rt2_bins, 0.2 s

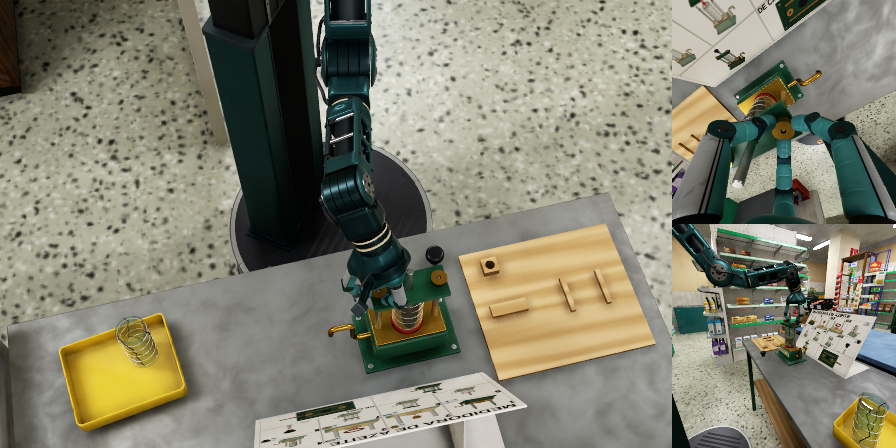R 331 -440 224, -1 1 -100, -91 42 1, 21, tips 0 -19 151, 16 9 151, -16 9 151. Base. Camera 599 -1050 1668, -23 42 -88, 90 42 -4

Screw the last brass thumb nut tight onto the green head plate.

0 129 128 128 127 126 57 244 128 128 128 128 128 128 128 128 128 128 128 128
